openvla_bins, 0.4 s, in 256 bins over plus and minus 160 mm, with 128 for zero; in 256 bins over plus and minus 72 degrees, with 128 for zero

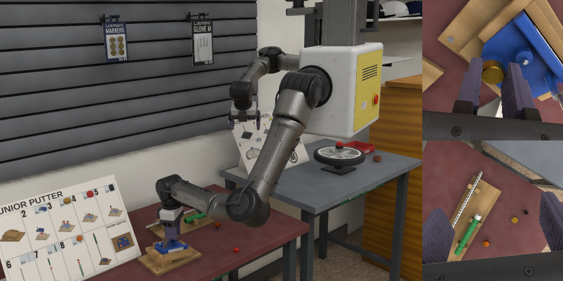R 139 -63 1702, 14 72 68, 98 2 -21, 94. L -131 322 1455, 4 96 27, -27 27 -92, 24. Base. Camera 774, -4 -96 -27

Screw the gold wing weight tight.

128 128 128 128 128 128 255 128 128 128 132 216 152 49 128 128 128
